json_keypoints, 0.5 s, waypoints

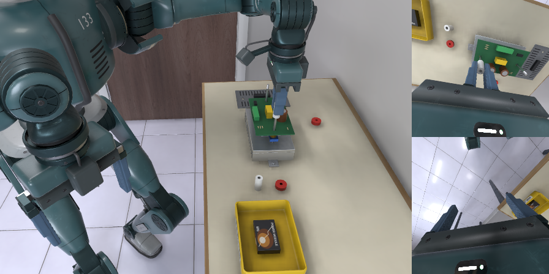R 390 -144 946, 0 0 -100, 0 100 0, 110. L 434 292 904, 1 -1 -100, -68 73 -1, 15. Base. Camera 710 -232 1325, -52 54 -66, 74 67 -3
{"right": {"points": [390.4, -144.9, 1065.9, 390.4, -209.4, 945.6, 390.4, -79.4, 946.2]}, "left": {"points": [433.4, 292.8, 1024.4, 422.2, 304.9, 904.2, 445.9, 279.4, 904.5]}, "base": [0.0, 0.0, 0.000]}

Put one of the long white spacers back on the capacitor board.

{"right": {"points": [390.5, -144.7, 1065.9, 390.6, -209.2, 945.7, 390.6, -79.2, 946.2]}, "left": {"points": [431.6, 293.8, 1023.3, 422.2, 304.0, 903.2, 442.0, 282.7, 903.4]}}
